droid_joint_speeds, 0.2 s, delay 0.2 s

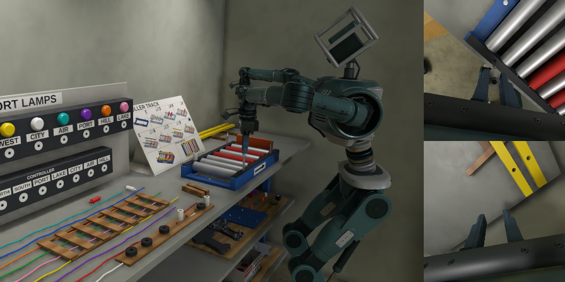R joints 111 66 -121 36 -75 90 -71, 429 -682 971, 0 0 -100, 63 -78 0, 30. L joints 109 41 -106 111 -78 82 71, 421 153 960, 0 0 -100, 8 -100 0, 18. Torso joints 357. Base. Camera 449 1520 1365, 7 -96 -27, -100 -8 4

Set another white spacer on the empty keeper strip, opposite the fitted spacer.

[0.00, 0.00, 0.00, 0.00, 0.00, 0.00, 0.00, 0.72, -0.04, 0.00, -0.02, 0.00, -0.05, -0.04, 0.00, 0.93, 0.000, 0.000, 0.000, 0.00]
